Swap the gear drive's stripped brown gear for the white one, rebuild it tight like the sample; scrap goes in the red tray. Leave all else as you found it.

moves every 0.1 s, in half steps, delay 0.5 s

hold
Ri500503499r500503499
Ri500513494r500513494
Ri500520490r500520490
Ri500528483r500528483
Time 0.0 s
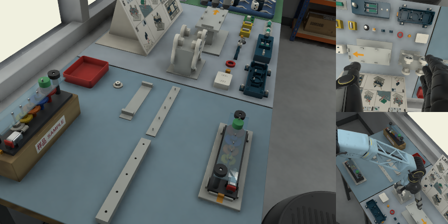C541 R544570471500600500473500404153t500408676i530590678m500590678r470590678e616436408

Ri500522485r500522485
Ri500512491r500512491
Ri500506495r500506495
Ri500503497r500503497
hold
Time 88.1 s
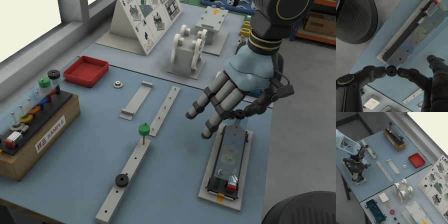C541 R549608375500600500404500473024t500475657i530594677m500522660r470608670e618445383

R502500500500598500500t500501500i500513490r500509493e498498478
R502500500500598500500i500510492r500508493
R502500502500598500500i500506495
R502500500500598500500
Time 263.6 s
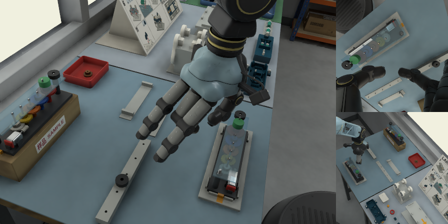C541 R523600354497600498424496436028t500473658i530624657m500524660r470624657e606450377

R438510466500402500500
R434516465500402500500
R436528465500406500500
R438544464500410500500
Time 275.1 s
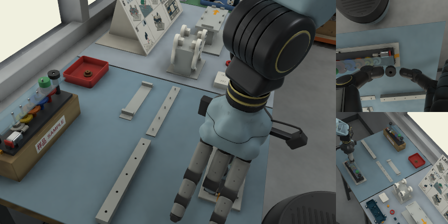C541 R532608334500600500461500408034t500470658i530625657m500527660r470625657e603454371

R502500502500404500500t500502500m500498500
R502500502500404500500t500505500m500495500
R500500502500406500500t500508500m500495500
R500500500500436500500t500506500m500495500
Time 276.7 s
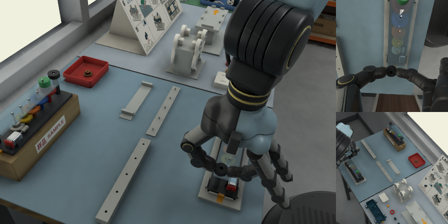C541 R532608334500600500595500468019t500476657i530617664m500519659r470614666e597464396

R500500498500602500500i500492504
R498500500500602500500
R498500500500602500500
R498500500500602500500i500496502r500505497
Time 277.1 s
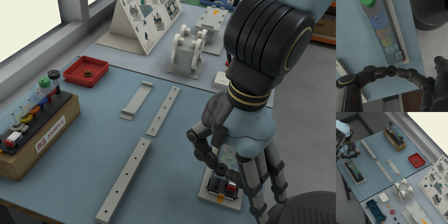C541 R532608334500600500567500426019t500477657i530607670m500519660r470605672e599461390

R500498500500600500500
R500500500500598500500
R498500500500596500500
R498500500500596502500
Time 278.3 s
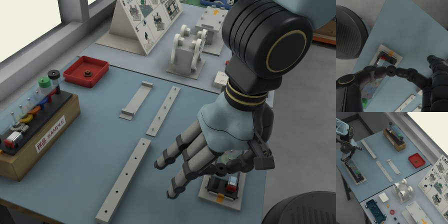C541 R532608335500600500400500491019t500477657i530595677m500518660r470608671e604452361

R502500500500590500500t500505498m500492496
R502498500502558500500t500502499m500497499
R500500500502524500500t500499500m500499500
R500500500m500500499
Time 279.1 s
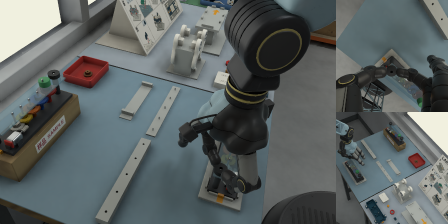C541 R532608335501600500461500592020t500477658i530595677m500519660r470608671e607451349

R500500498500402500500i500517491m500508500r500507495e494504539
R500500498500402500500t500497500i500521487m500505499
R500500500500402500500t500501500i500518487m500501500r500511491
R500500500500402500500i500512491
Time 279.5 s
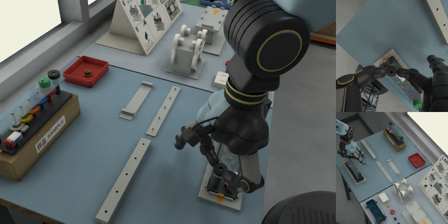C541 R532608335500600500444500583023t500475658i530595677m500521660r470608671e606451349

R500500500500404500500i500508493r500509493
R500500500500404500500i500505496r500508493
R500500498500402500500r500505496
R500500498500402500500i500504496r500503497
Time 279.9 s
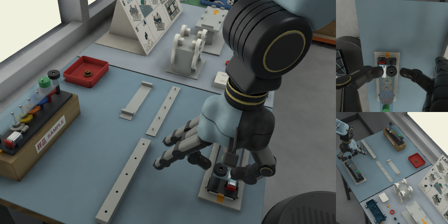C541 R532608335500600500403500525036t500469658i530613667m500528660r470613667e605452357

R502500500500404500500i500502498
R502500500500404498500e489510545
R502500500502402498500i500503497r500504497
R500500502500400500500
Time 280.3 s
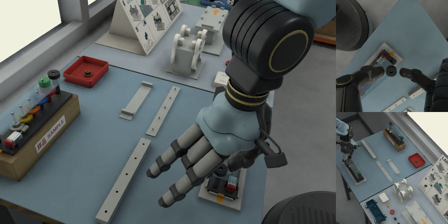C541 R532608334500600500411500455034t500471658i530622660m500527660r470623659e604453364

R502502500500398500500r500502498
R502500502500398500500
R502500500500398500500e490522555
R502500502500400500500
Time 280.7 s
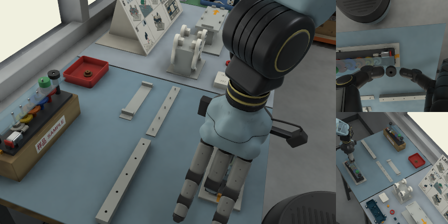C541 R532608334500600500463500407034t500471658i530622659m500527660r470622660e602454372

R500502502500400500500t500503500i500502498m500496500
R500500500500402500500t500507500m500493500
R500500500500418500500t500510500m500495500
R502500502500456500500t500504500i500503497m500495500
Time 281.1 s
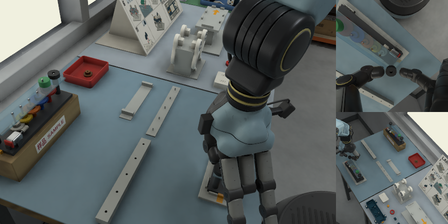C541 R532608334500600500537500407034t500471658i530622659m500527660r470625657e600457381

Rt500497500m500498500
R502500498500500500500t500498498i500503498m500496498r500499501
Rt500503497i500499501m500493496r500493506
Rt500506496i500494504m500490494
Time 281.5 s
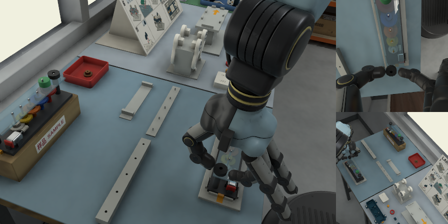C541 R532608334500600500590500456026t500474658i530621660m500523660r470624657e598463393

Ri500492506m500491495r500492506
Rt500507498i500492506m500490496r500492506
Ri500492505r500492506
Ri500492505r500492505
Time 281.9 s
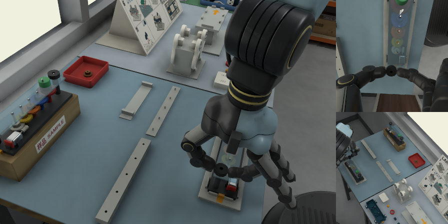C541 R533608334500600500594500467022t500475658i530622660m500520660r470624658e597464396

R500500500i500492505m500489496r500492505
Ri500492505r500492505
Ri500492505m500489495r500492505
Ri500492504r500493504
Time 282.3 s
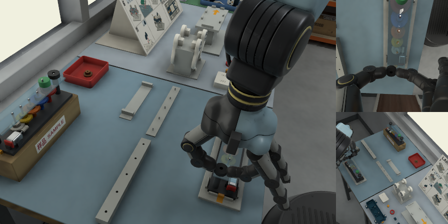C541 R532608334500600500594500467019t500476657i530614666m500518659r470614666e597464396

hold
hold
R500500500500542500500i500497501r500498501
R500500500500584500500
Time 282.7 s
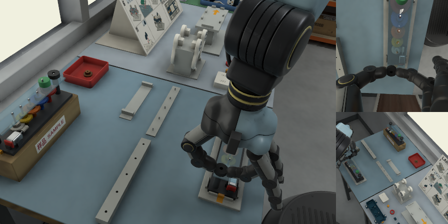C541 R532608334500600500594500467019t500477657i530604672m500518660r470604672e597464396

R500500498500600500500
R498500498500602500500
R498500498500602500500
R498500498500602500500
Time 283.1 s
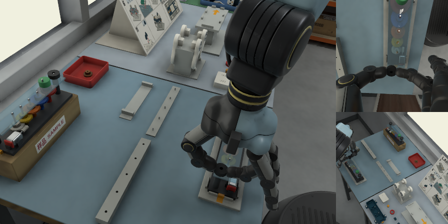C541 R532608334500600500593500464019t500477657i530597675m500518660r470599675e597464396

R500500500498602500500
R498500500498602500500e508488461
R500500500500600500500
R498500500500600500500
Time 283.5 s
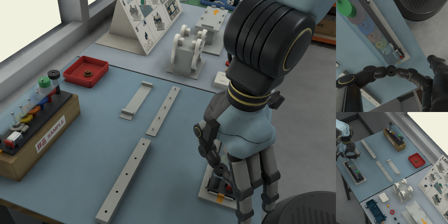C541 R532608334500600500544500410019t500476657i530595676m500518659r470598675e600459385

R500500500500600500500
R500500500500600500500
R500500500500598500500
R500500500500596500500
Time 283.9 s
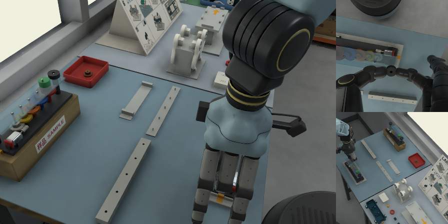C541 R532608334500600500471500404019t500476657i530595676m500518659r470598675e602455375

R500500502500596500500
R500500500500596500500
R500500500500598502500
R500500500500598502500
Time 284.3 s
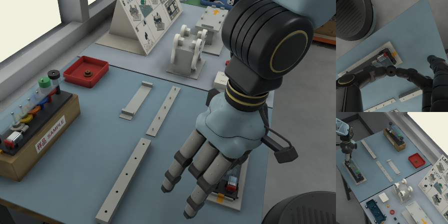C541 R532608334500600500414500449019t500476657i530595676m500518659r470598675e603453366

R500500500500596500500
R500500500500596500500
R500500500500596500500e505498475
R502500500500576502500t500503499m500494498
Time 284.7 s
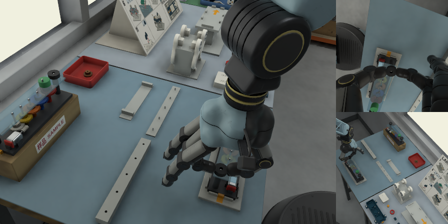C541 R532608335501600500402501518019t500476657i530595676m500518659r470598675e605452359

R500500500500540500500t500499500m500499500
R500500500500512500500m500501500
Rt500499500
R500500500500478500500t500499500
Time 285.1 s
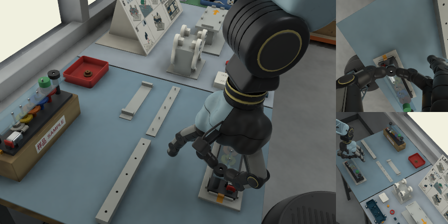C541 R532608335501600500438500579019t500476657i530595676m500518660r470598675e606452351

R500500498502440500500t500499500m500501500
R500500500502412500500t500494500i500502499m500505499r500502499
R500500498500402500500t500493501i500515492m500508500r500514492
R500500500500402500500t500495500i500517491m500507499r500516490
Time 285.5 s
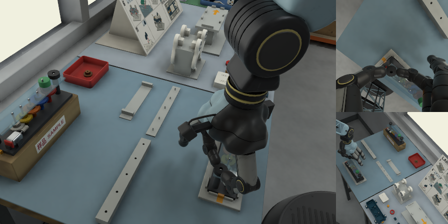C541 R532608335500600500462500592021t500475658i530595676m500520660r470598675e607451349

R498500500500404500500t500499500i500516490m500503500r500515490
R500500498500404500500t500501500i500515489r500513490
R500500500500404500500i500513490r500511491
R500500500500404500500i500509494r500508493
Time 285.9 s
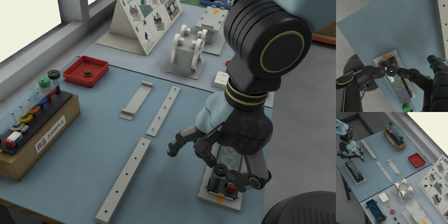C541 R532608335500600501424500565027t500472658i530596676m500523660r470599675e606452352

R500500500500404500500i500505496r500505496
R500500500500402500500i500502498e490508543
R502500500502402500500
R502500500502402500500
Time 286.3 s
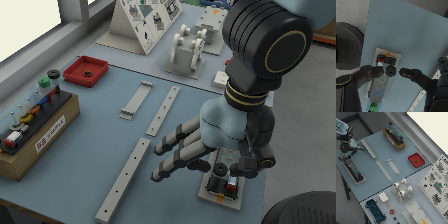C541 R532608334500600500400500499035t500470658i530617663m500528660r470618663e605452359

R502500498500400498500
R502500500500398498500
R500502502500398500500
R502502500500400500500
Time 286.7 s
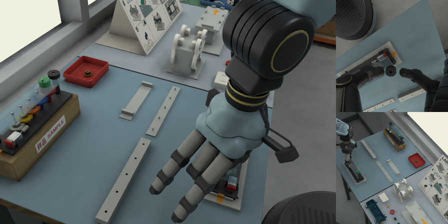C541 R532608334499600500426500433034t500470658i530624658m500527660r470625657e604453367

R502500502500400500500e488520554
R502500502500400500500
R500500502500400500500t500502500m500499501
R500500500500400500500t500506500m500495501
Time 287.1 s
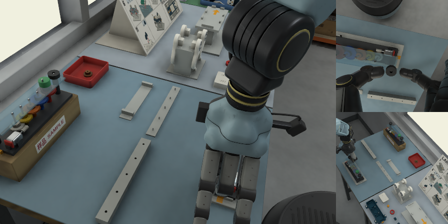C541 R532608334500600500491500400034t500470658i530624657m500527660r470625657e602455375

R500500502500406500500t500509500m500492500
R500500502500440500500t500504500m500495500
Rt500502500m500495500
R502500498500498500500t500498499m500498499
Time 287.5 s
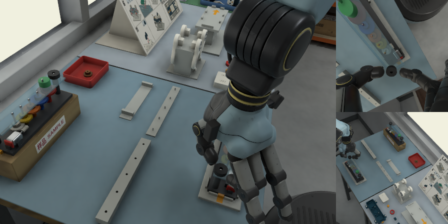C541 R532608334500600500561500421034t500470658i530624657m500527660r470625657e599459386

Rt500501498i500497503m500494497r500496503
Rt500504497i500494505m500491495r500493506
Rt500505497i500493506m500490495r500493506
Rt500507498i500492506m500490496r500492506
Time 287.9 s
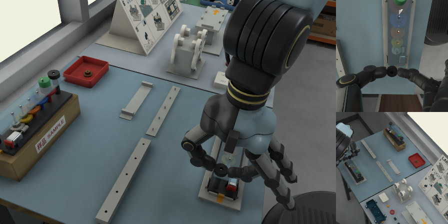C541 R532608335500600499594500465022t500476658i530624657m500522660r470625657e597464396

Rt500507498i500492506m500490496r500492506
Ri500492506r500492506
Ri500492505m500489495r500492505
Ri500492505r500492505
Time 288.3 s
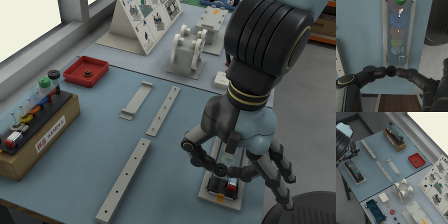C541 R532608334500600500594500465020t500476657i530621660m500519659r470620661e597464396

Ri500492505r500493504
Ri500492505r500492504
Ri500492504
R500500498500518500500i500493503r500494503
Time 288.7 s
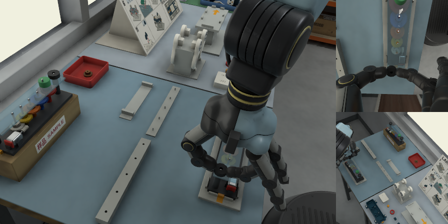C541 R532608335500600500594500465019t500477657i530611667m500519660r470611668e597464396

R500500498500558500500i500495502r500495502
R500500498500590500500
R500500498500602500500
R498500498500602500500
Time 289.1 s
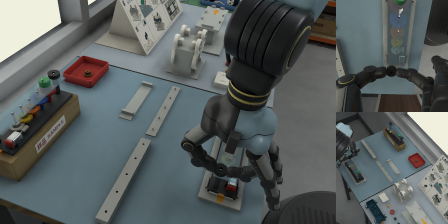C541 R532608335500600500594500465019t500477657i530602673m500518659r470601673e597464396

R498500498500600500500e507484455
R498500498500600500500
R498500500500602500500
R498500500500602500500
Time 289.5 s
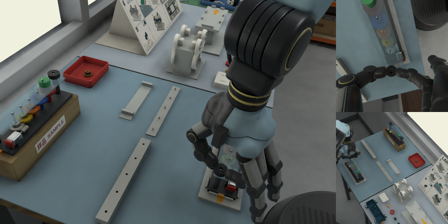C541 R532608334499600500568500427018t500477657i530596675m500518659r470595676e599461390

R498500500498600500500
R498500500498600500500
R498500500500602500500
R498500500500602500500
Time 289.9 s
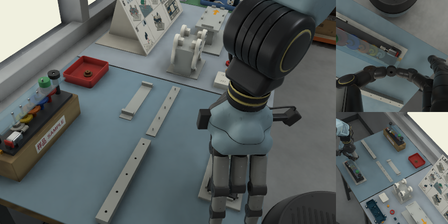C541 R532608334500600500500500400018t500477657i530596676m500518659r470595676e601457379

R500500500500600500500
R500500502500600500500
R500500502500600500500
R500498502500600500500
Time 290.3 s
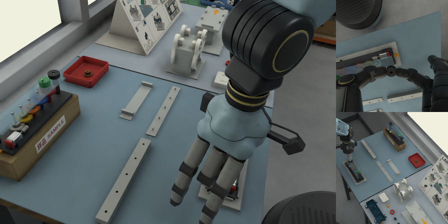C541 R532608334500600500431500427018t500477657i530596676m500518659r470595676e603454370

R500500502500600500500
R500500500500598502500
R502500500500596502500
R502500500500596500500
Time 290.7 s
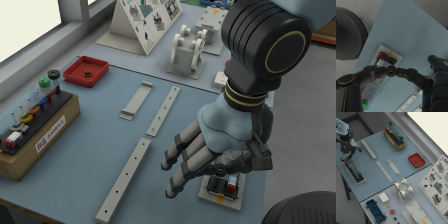C541 R532608334500600500400500494019t500477657i530596676m500518660r470595676e604452361

R502500502500586500500t500504498m500493497
R500500500500552500500t500501500m500498500
R502500500500518500500t500499500m500501500
R500500500
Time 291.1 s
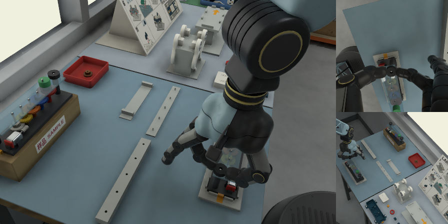C541 R532608335500600500422500562019t500477657i530596676m500518660r470595676e605452354

R500500500500488500500t500499500
R500500500500452500500t500499500m500501500e498500522
R500500500500420502500t500496500m500503500
R498500500500406500500t500493500i500512494m500507499r500512494
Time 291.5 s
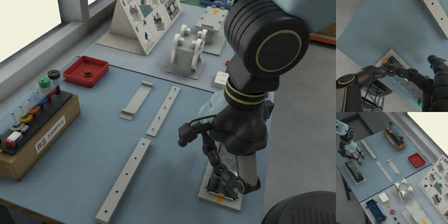C541 R532608335501600500461500592020t500476658i530596676m500519660r470595676e606451348

R500500500502402500500t500492500i500520489m500507499r500520489
R500500500500400500500t500496500i500520488m500504500r500520488
R500500498500400500500t500501500i500515489r500516489
R500500500500400500500i500510492r500511491
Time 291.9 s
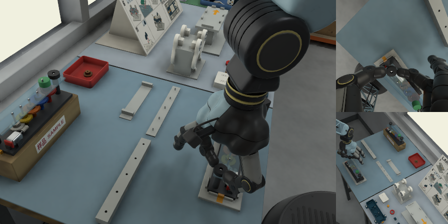C541 R532608335500600500442500581023t500475657i530596676m500521660r470595676e606451350

R500500498500400500500i500507494r500508494
R500500500500400500500
R500500500500400500500i500502498e491508545
R500500500500400500500r500501499
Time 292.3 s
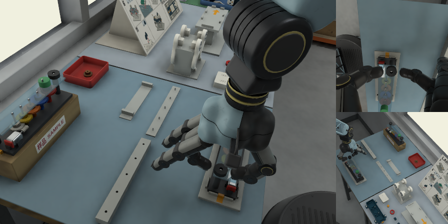C541 R532608335500600500402500522036t500468657i530615665m500527660r470614665e605452356

R502500500500400500500i500501499
R502500498502400498500
R502500500502400500500
R502500502500400500500
